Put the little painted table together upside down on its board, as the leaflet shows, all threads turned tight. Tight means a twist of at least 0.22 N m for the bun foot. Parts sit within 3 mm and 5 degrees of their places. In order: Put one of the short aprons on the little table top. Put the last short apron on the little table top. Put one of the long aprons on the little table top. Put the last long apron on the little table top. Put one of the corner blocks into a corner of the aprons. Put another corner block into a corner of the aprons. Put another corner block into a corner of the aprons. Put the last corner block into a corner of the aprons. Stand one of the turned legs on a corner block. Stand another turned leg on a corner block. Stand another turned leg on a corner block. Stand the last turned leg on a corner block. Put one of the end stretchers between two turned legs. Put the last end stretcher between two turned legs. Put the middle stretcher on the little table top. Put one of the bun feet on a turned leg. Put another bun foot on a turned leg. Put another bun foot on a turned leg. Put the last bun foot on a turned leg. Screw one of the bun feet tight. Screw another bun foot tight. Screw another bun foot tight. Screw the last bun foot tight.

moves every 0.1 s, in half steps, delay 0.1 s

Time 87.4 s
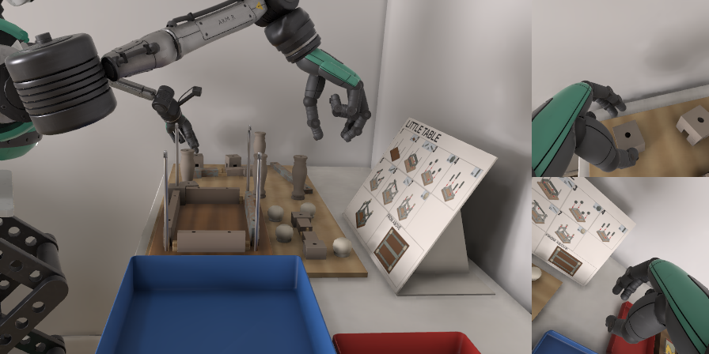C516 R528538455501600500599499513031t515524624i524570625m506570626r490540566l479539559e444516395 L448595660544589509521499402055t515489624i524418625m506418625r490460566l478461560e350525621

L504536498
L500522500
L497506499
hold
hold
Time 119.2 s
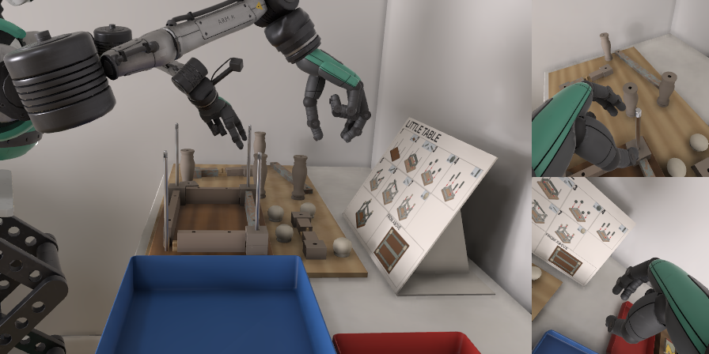C516 R528538455501600500599499513031t515524624i524570625m506570626r490540566l479539559e444515395 L488563560549587501501501400057t515489624i524417625m506417625r490459566l479461559e403512592

L494404529501516506500e469460523
L488416554503528512500e450462540
L482444576504540518500e434476557
L482470590505546520500e427496562
L482488594507548521500e427508556
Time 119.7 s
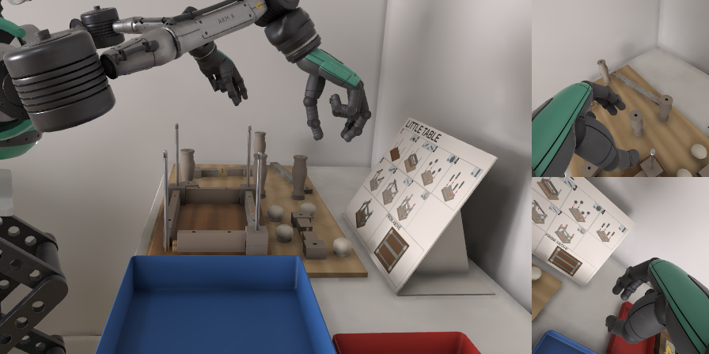C516 R528538454501600500599499513031t515524624i524570625m506570626r490540566l479539559e444515395 L485540570541591495482502402060t515491625i524416625m506416625r490459566l478461560e393502600

L482494594507548521500e432510549
L479496593509548520500e437512540
L478498591511548519500e444512532
L480498591515550517500e453512526
L480498591516550517500e459510521
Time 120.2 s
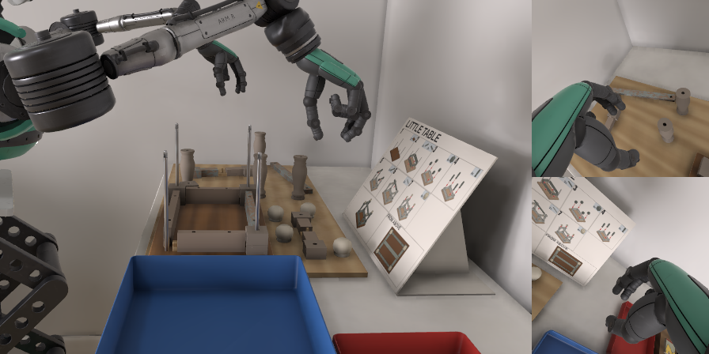C516 R528538455501600500599499513031t515524624i524570625m506570626r490540566l479539559e444515395 L480538595519597488441502419060t515491625i524416625m506416625r490459566l478461560e376505612

L480500591516548517500e465508516
L480496586516546515500
L483498572514540511500
L488500554510530508500
L494500529507518506500
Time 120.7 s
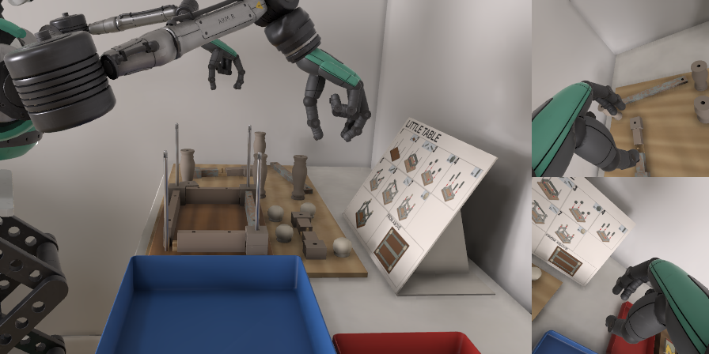C516 R528538455501600500599499513031t515524624i524570625m506570626r490540566l479539559e444515395 L474538618502600497413500450060t515491625i524416625m506416625r490459566l479461560e368507616

hold
hold
hold
B500502497
B499508490
